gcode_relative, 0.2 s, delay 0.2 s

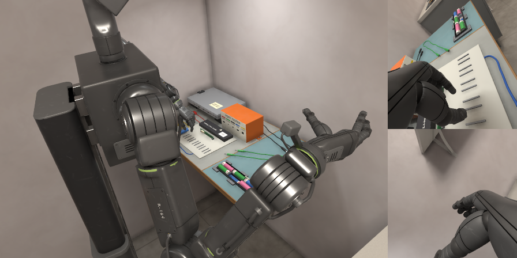R 395 -365 502, 61 78 13, 79 -60 -9, 81, tips 13 -10 103, 18 89 104, 3 90 105, -11 90 102, -24 88 86. L 345 432 66, 5 -1 -100, -50 86 -3, 16, tips 12 -19 105, 13 -60 105, 5 -36 62, -8 -34 56, -18 -33 50. Base. Camera -10 -726 805, 27 81 -52, 92 -38 -12

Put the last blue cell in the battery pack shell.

T2 G91 G1 X-2.9 Y23.1 Z-9.0 A1.2 B-2.5 C-6.4 S16.2
